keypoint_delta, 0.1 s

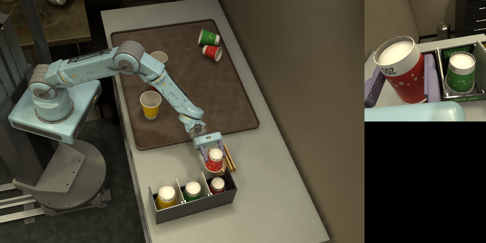R 162 1314 767, 31 7 -95, -95 0 -31, 57. Base. Camera 2335, 4 82 58, 100 -5 0

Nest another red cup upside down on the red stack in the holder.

R505500488496500498504500501 B500500500
